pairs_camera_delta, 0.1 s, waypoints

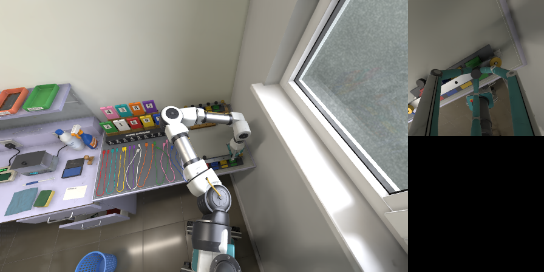R 194 132 1033, 0 55 83, 67 62 -41, 21, tips 0 -17 198, 14 9 199, -15 9 199. Base. Head -84 56. Camera 998, 0 -55 -83

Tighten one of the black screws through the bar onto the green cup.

position x=-1 y=-1 z=+0 rotation rx=-0.1 ry=+21.9 rz=+32.9 grip=-14 thumb thumb_x=+0 thumb_y=+9 thumb_z=-3 index index_x=-14 index_y=-8 index_z=-5 middle middle_x=+14 middle_y=-9 middle_z=-5 | base forward=+0 left=+0 turn_left=+0.0 | head pan=+0.9 tilt=+0.0
